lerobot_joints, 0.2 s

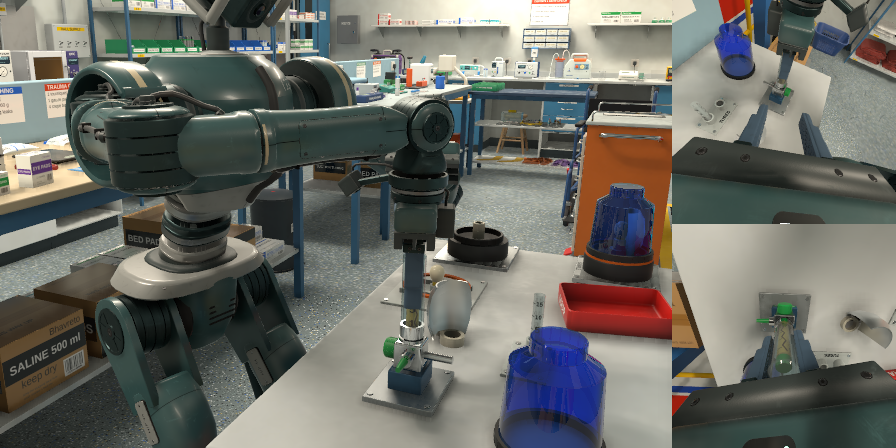R joints 93 28 -89 92 -88 92 34, 482 -99 133, 0 0 -100, -50 87 0, 28. L joints 39 35 -32 134 -116 78 7, 399 40 198, 38 -72 -58, -88 -47 0, 45. Torso joints 381. Base. Camera 875 -748 433, -60 75 -27, 78 62 0
{"right_j1.pos": 92.7, "right_j2.pos": 28.4, "right_j3.pos": -89.2, "right_j4.pos": 92.2, "right_j5.pos": -87.6, "right_j6.pos": 92.2, "right_j7.pos": 34.0, "right_grip.pos": 26, "left_j1.pos": 39.4, "left_j2.pos": 35.3, "left_j3.pos": -31.5, "left_j4.pos": 134.3, "left_j5.pos": -115.6, "left_j6.pos": 77.6, "left_j7.pos": 6.8, "left_grip.pos": 41, "t1.pos": 380.6, "forward.pos": 0.0, "left.pos": 0.0, "turn_left.pos": 0.0}

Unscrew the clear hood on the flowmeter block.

{"right_j1.pos": 92.3, "right_j2.pos": 28.1, "right_j3.pos": -88.4, "right_j4.pos": 91.8, "right_j5.pos": -87.7, "right_j6.pos": 93.2, "right_j7.pos": 3.5, "right_grip.pos": 20, "left_j1.pos": 39.3, "left_j2.pos": 35.3, "left_j3.pos": -31.5, "left_j4.pos": 134.4, "left_j5.pos": -115.6, "left_j6.pos": 77.6, "left_j7.pos": 6.8, "left_grip.pos": 41, "t1.pos": 380.5, "forward.pos": 0.1, "left.pos": -0.1, "turn_left.pos": 0.0}
